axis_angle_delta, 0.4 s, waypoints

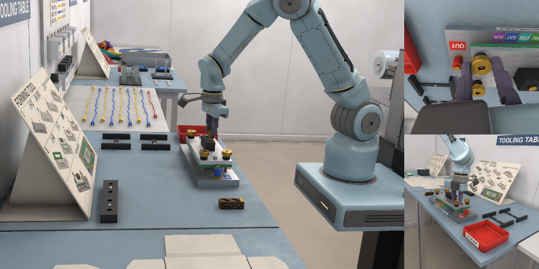R 457 -157 87, 0 0 -100, -27 96 0, 26. Base. Camera 748 1255 480, -18 -94 -27, -98 17 7

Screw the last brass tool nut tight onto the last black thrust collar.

position: -0.2 0.0 0.0; rotation: 0.00 0.00 -1.00 7.8; gripper: 0.0
base: 0.0 0.0 0.0
